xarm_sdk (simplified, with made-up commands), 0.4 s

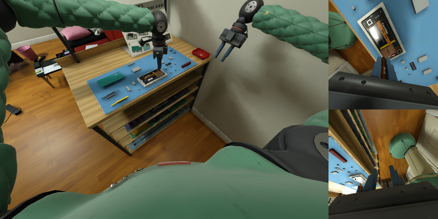R 614 -455 157, -21 45 -87, -91 -41 0, 34. L 705 -135 102, 0 0 -100, 94 -34 0, 12. Base. Camera 131 -23 504, 54 -13 -83, -24 -97 0
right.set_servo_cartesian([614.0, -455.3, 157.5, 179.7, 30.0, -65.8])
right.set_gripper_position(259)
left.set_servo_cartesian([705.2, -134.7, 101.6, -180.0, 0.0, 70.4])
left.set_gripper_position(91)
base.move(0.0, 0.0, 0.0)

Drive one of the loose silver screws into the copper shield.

right.set_servo_cartesian([614.1, -455.5, 157.3, 179.7, 30.1, -65.8])
left.set_servo_cartesian([702.2, -128.1, 90.9, -179.8, 0.0, 76.5])
left.set_gripper_position(2)
